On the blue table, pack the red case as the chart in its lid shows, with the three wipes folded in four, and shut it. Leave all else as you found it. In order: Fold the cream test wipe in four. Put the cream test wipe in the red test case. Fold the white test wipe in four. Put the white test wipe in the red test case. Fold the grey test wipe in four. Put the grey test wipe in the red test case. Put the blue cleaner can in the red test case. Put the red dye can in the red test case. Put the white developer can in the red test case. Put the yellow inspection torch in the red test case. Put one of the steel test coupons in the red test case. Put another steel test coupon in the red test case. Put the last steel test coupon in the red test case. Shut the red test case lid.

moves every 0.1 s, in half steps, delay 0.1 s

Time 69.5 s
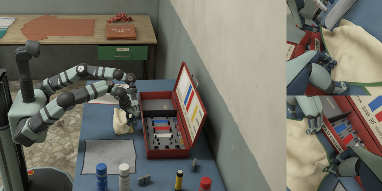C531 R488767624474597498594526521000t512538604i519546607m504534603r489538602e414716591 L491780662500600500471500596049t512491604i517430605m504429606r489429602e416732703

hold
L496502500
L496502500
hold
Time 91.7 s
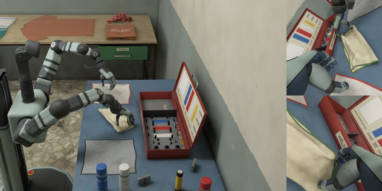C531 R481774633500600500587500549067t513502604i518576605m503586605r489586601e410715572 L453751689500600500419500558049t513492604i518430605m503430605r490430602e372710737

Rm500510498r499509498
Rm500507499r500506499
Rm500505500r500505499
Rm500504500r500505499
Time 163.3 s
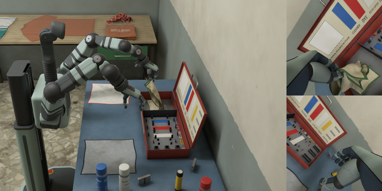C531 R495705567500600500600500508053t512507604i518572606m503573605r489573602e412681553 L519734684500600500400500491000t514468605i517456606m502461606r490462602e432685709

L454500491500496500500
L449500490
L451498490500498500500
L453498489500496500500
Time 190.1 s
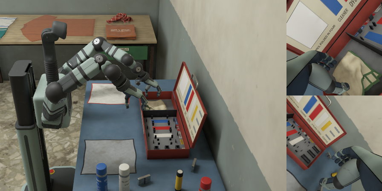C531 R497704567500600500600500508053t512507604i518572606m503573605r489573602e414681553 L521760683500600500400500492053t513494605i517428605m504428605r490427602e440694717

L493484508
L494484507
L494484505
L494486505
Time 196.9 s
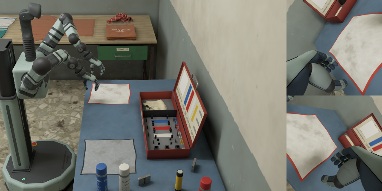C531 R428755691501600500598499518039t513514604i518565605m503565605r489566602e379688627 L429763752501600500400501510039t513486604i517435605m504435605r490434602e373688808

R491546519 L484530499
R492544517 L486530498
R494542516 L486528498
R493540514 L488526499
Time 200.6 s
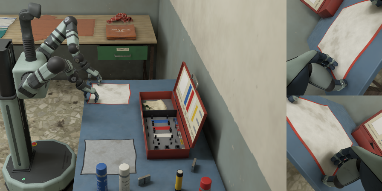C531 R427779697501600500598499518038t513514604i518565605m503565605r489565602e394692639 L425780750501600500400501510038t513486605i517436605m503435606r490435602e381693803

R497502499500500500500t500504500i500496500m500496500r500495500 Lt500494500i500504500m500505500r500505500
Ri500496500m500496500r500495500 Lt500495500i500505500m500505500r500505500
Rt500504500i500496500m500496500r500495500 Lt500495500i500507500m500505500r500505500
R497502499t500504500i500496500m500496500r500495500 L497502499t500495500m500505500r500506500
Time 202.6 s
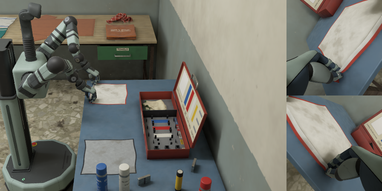C531 R427779697502600501598498518001t513529605i518542605m504545606r489538603e394692639 L424780749500600499400500510000t513468605i517456606m504457606r490462602e381693803

Rt503527488i498485493m500491496
R497504499t503528487i497484493m500490496
hold
Rm501491496
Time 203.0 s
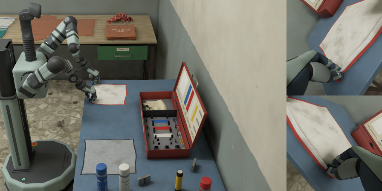C531 R427779697502600501598498518000t513532605i518540605m503544606r489538602e394692639 L425780750500600499400500510000t514467606i518457606m504458605r490462602e381693804

Rt502528487
Ri497486493m502491496
L498500501
R497496499 L497494499
R497486499t502527487m500490495 L497484499
R496480500500498500500 L497476499
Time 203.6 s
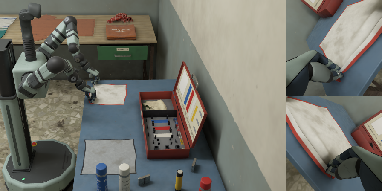C531 R427778697501600501598499518000t514533605i518541605m504544606r489538602e393692639 L424779749499600499400499510000t514467606i518457606m504458605r490462602e381692804

R496476500500498500500i497484492 L496474500502498499500
R497474499t502527487 L496476500
R497474499 L497476499
R498472501498498501500 L497472499
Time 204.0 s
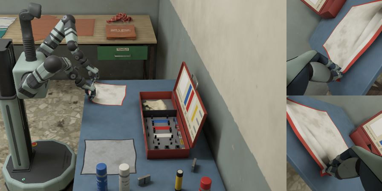C531 R426774697501600500598499519000t514534605i518541605m502541605r489538602e390690637 L424774749500600500400500509000t514467605i518457606m504458605r490462602e378689803

R498472501499498503500 L497472499500498500500
R498470501 L497472499
R497470499 L497470499
R497470499 L496470500
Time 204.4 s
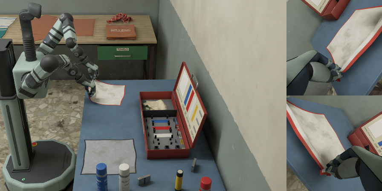C531 R426768697500600500598500520000t514534605i518541605m502540605r489538602e386688635 L424768749500600500400500508000t514467605i518457606m504458605r490462602e374687804

R498468501 L496468500i498517492
R498468501 L496468500
R498468501 L496468500
R497466499 L496466502
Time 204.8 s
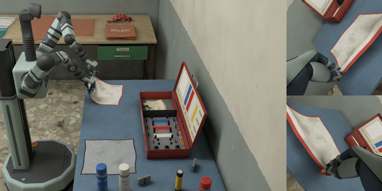C531 R426761697500600500598500520000t514534605i518541605m502540605r489538602e382686634 L423762749500600500400500508000t514466605i517456606m504458605r490462602e370685804

R497464499 L496464502
R497464499 L496464500
R498464501e491496495 L496464500e488496503
R498464501 L496464500e488496503
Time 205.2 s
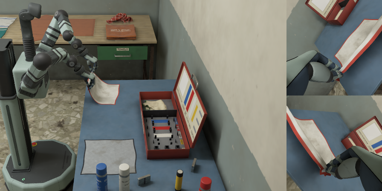C531 R426753697500600500598500520000t514534605i518541605m502540605r489538602e378684633 L423754749500600500400500508000t514466605i517456606m504458605r490462602e366682805

R497464499 L496464500e486494502
R496462500 L496460500e485492500
R496458500 L494458501
R497456499 L494456501
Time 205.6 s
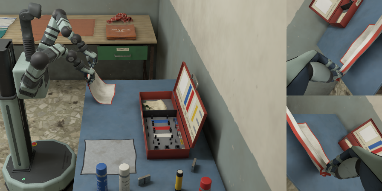C531 R426745697500600500598500520000t514534605i518541605m502540605r489538602e375683632 L423746749500600500400500508000t514466605i517456606m504458605r490462602e362681806

R497452499 L493452499
R497450499 L493450499
R497448499 L494448501
R496450502 L494450501
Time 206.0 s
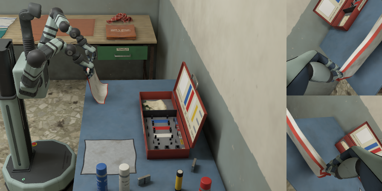C531 R425735697500600500598500520000t514534605i518541605m502540605r489538602e371680632 L422736749500600500400500508000t514466605i517456606m504458605r490462602e358679805

R496454500 L496454500
R497460499 L496462500
R500470500 L496470500
R500484500 L500482500
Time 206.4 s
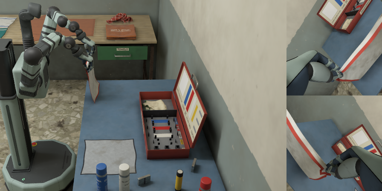C531 R425725697500600500598500520000t514534605i518541605m502540605r489538602e367678634 L421726749500600500400500508000t514466605i517456606m504458605r490462602e354676803

R504496500 L504496500
R518512501 L516514501
R529524502 L530524504
R534526502 L535526504
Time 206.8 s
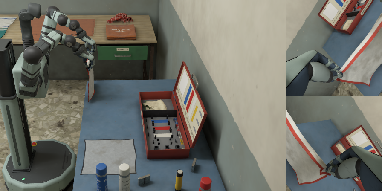C531 R427724697500600500598500520000t514534605i518541605m502540605r489538602e368678635 L422725749500600500400500508000t514466605i517456606m504458605r490462602e355676802

R532524503 L532524503
R529522502e529512506 L529520502
R528518503499500498500e529512506 L529518502
R529520502e525510506 L529520502
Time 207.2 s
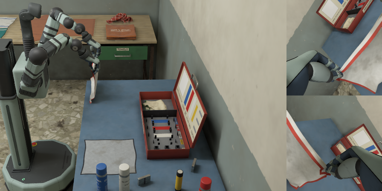C531 R434730697499600500598501520000t514534605i518541605m502540605r489538602e374679637 L430730750499600500400499508000t514466605i517456606m504458605r490462602e360678801

R528522503 L528522503
R525522502 L526522503
R525524502 L523524502
R522526501 L523524502e528514503
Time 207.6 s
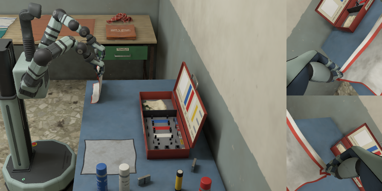C531 R441735698500600500598500520000t514534605i518541605m502540605r489538602e379681638 L437735750499600500400499508000t514466605i517456606m504458605r490462602e365680800

R522524501 L523524502
R521524503 L523524502
R521524502 L521524502
R521522502 L519522502
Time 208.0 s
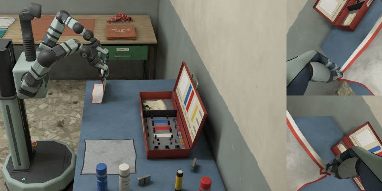C531 R447740698500600500598500520000t514534605i518541605m502540605r489538602e383683640 L443741751499600500400499508000t514466605i517456606m504458605r490462602e371682800

R521522502 L519522502
R520522500 L521522502
R520520500 L521520502
R519520502 L519520502
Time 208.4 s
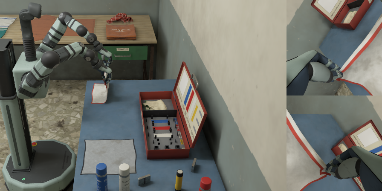C531 R452746699500600500598500520000t514534605i518541605m502540605r489538602e387686641 L448746751499600500400499508000t514466605i517456606m504458605r490462602e375685799

R517520503 L519518502
R518518501 L519518502
R518516501 L517518503
R516516501 L516516501
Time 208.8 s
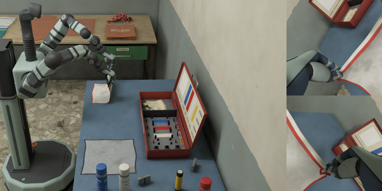C531 R456750699500600500598500520000t514534605i518541605m502540605r489538602e391688642 L452751751499600500400499508000t514466605i517456606m504458605r490462602e378687798

R513516500 L516516501
R513516500 L514516502
R516514501 L513514500
R513514500 L513514500
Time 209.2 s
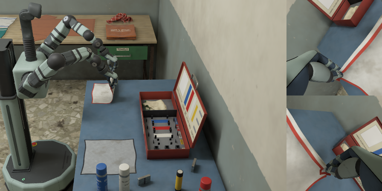C531 R460754699500600500598500520000t514534605i518541605m502540605r489538602e393690644 L456755752499600500400499508000t514466605i517456606m504458605r490462602e381689797

R512514501 L512512503
L505506502
R500500500
hold
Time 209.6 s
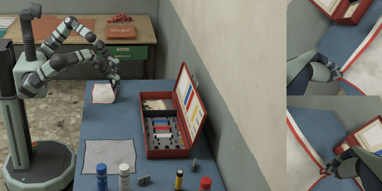C531 R463757700500600500598500520000t514534605i518541605m502540605r489538602e395691645 L459758752499600500400499508000t514466605i517456606m504458605r490462602e383690796

hold
L498500501
hold
hold
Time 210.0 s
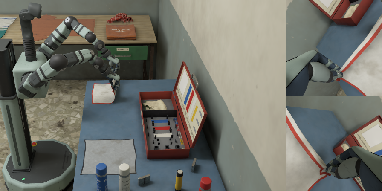C531 R463757700500600500598500520000t514534605i518541605m502540605r489538602e395691645 L459758752500600500400500508000t514466605i517456606m504458605r490462602e383690796

hold
hold
L498500501
hold
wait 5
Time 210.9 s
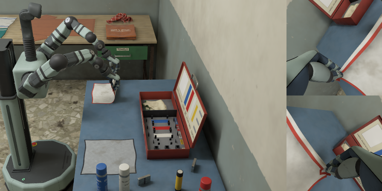C531 R463757700500600500598500520000t514534605i518541605m502540605r489538602e395691645 L459758752500600500400500508000t514466605i517456606m504458605r490462602e383691796

hold
hold
hold
hold
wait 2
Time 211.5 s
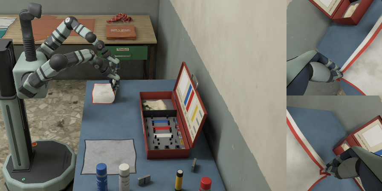C531 R463757700500600500598500520000t514534605i518541605m502540605r489538602e395691645 L459758752500600500400500508000t514466605i517456606m504458605r490462602e383691796

hold
hold
hold
hold
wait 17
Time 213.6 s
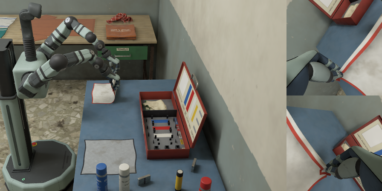C531 R463757700500600500598500520000t514534605i518541605m502540605r489538602e395691645 L459758752500600500400500508000t514466605i517455606m504458605r490462602e383691796

hold
hold
hold
hold
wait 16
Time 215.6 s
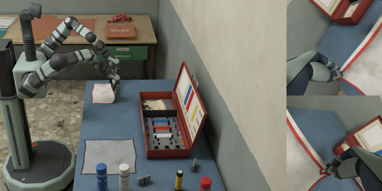C531 R463757700500600500598500520000t514534605i518541605m502540605r489538602e395691645 L459758752500600500400500508000t514466605i517455606m504459605r490462602e383691796

hold
hold
hold
hold
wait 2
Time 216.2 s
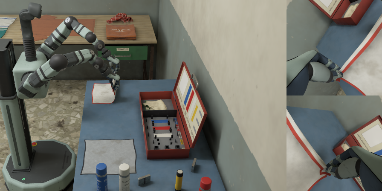C531 R463757700500600500598500520000t514534605i518541605m502540605r489538602e395691645 L459758752500600500400500508000t514466605i517455606m504459605r490462602e383691796

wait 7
R493504499 L492504502
R487510500 L487510500499500498500
R484514499 L482512499
R481514498 L482514499
